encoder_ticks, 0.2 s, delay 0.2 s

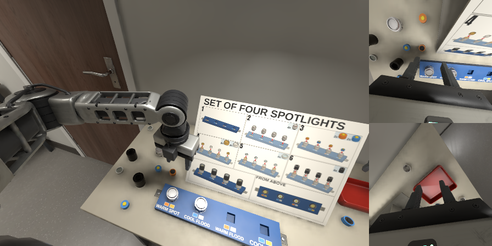R joints 84 60 -96 61 -87 78 -146, 500 -480 94, 1 0 -100, -53 -85 -1, 44. L joints 73 39 -83 120 74 -92 69, 364 110 113, 5 -1 -100, -18 -98 1, 54. Torso joints 427. Base. Camera 120 23 506, 71 20 -67, 27 -96 0
3000,2727,954,2746,1058,2935,385,44,2880,2488,1098,3409,2891,1006,2836,54,427,0,0,2048

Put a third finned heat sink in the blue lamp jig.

2999,2727,954,2746,1058,2934,385,44,2890,2529,1106,3231,2890,1081,2517,54,427,0,0,2048
